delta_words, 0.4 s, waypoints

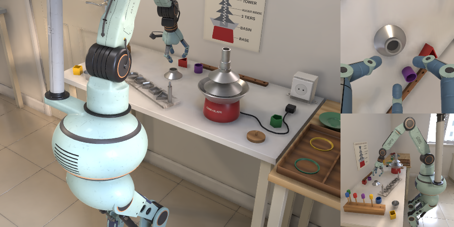R 27 715 1702, 14 95 27, 58 -30 76, 58, tips 0 -37 147, 32 19 147, -32 19 146. Base. Camera 828, 0 52 86, 100 0 0

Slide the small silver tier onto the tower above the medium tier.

R left 9 down 14 away 18 tipleft 1 open 1t500500500i500500500m501500500 B500500500
